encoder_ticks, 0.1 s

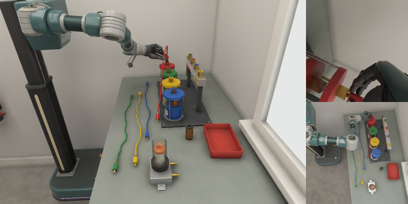R joints 87 14 -120 100 -4 -61 35, 619 96 977, 90 -27 -35, 27 96 -5, 13, tips 13 31 124, 23 58 125, 6 61 126, -11 43 56, -22 42 51. Torso joints 749. Base. Camera 539 -1080 1356, 0 87 -49, 100 -2 -5
3041,2206,687,3183,2008,1353,2441,13,13,31,124,23,58,125,6,61,126,-11,43,56,-22,42,51,749,0,0,2048

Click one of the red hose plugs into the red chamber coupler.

3041,2207,687,3182,2007,1355,2441,18,13,29,124,23,62,125,6,64,126,-10,43,56,-21,41,52,749,0,0,2048
